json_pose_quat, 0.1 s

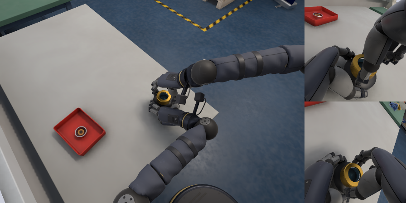R 623 -70 908, 0 -1 -100, 92 38 -1, 61, tips 15 8 125, 24 84 126, 6 84 126, -10 40 65, -22 39 59. L 615 -65 872, 70 -41 -59, -50 -87 0, 78, tips 15 -1 124, 24 -95 125, 7 -94 126, -10 -43 56, -22 -42 51. Camera 376 189 1458, 40 -32 -86, -59 -81 3
{"right": {"position": [0.623, -0.070, 0.908], "rotation": [0.001, 0.555, 0.832, -0.004], "gripper": 0.061, "thumb": [0.015, 0.008, 0.125], "index": [0.024, 0.084, 0.126], "middle": [0.006, 0.084, 0.126], "ring": [-0.010, 0.040, 0.065], "little": [-0.022, 0.039, 0.059]}, "left": {"position": [0.615, -0.065, 0.872], "rotation": [0.118, 0.861, -0.231, 0.437], "gripper": 0.078, "thumb": [0.015, -0.001, 0.124], "index": [0.024, -0.095, 0.125], "middle": [0.007, -0.094, 0.126], "ring": [-0.010, -0.043, 0.056], "little": [-0.022, -0.042, 0.051]}}

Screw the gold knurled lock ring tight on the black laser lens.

{"right": {"position": [0.624, -0.069, 0.908], "rotation": [0.002, 0.446, 0.895, 0.002], "gripper": 0.056, "thumb": [0.015, 0.012, 0.125], "index": [0.024, 0.081, 0.126], "middle": [0.006, 0.082, 0.126], "ring": [-0.010, 0.040, 0.066], "little": [-0.021, 0.039, 0.060]}, "left": {"position": [0.616, -0.064, 0.871], "rotation": [0.117, 0.861, -0.231, 0.437], "gripper": 0.063, "thumb": [0.016, -0.047, 0.117], "index": [0.023, -0.070, 0.124], "middle": [0.005, -0.072, 0.123], "ring": [-0.011, -0.042, 0.056], "little": [-0.021, -0.041, 0.051]}}
